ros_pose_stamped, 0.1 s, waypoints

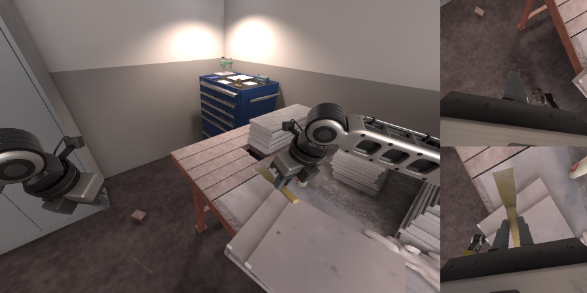R 424 -231 1000, 25 6 -97, 26 -97 0, 18. L 427 226 1000, 33 -9 -94, -26 -97 0, 0. Base. Head -9 34. Camera 128 -13 1337, 82 -13 -56, -16 -99 0
right_pose: {position: {x: 0.4236, y: -0.2314, z: 0.9998}, orientation: {x: -0.983, y: -0.130, z: -0.130, w: 0.016}}
right_gripper: {position: 0.0184}
left_pose: {position: {x: 0.4271, y: 0.2258, z: 1.0001}, orientation: {x: 0.976, y: -0.130, z: 0.172, w: 0.023}}
left_gripper: {position: 0.0000}
base: {forward: 0.0000, left: 0.0000, turn_left: 0.000}
head: {pan: -0.156, tilt: 0.589}

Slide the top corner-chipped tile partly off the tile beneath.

right_pose: {position: {x: 0.4234, y: -0.2317, z: 0.9998}, orientation: {x: -0.983, y: -0.127, z: -0.131, w: 0.014}}
right_gripper: {position: 0.0000}
left_pose: {position: {x: 0.4269, y: 0.2254, z: 1.0004}, orientation: {x: 0.976, y: -0.130, z: 0.172, w: 0.023}}
base: {forward: -0.0006, left: -0.0001, turn_left: -0.038}
